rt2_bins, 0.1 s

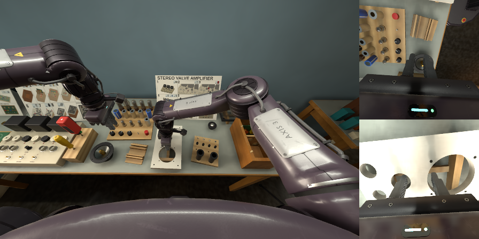R 446 68 875, -1 0 -100, -100 4 1, 52. L 427 287 1091, 0 0 -100, -100 0 0, 18. Base. Head 0 52. Camera 131 3 1510, 61 0 -79, 0 -100 0

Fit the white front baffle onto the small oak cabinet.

0 128 128 128 128 128 128 228 128 128 128 128 128 128 214 128 128 128 128 128
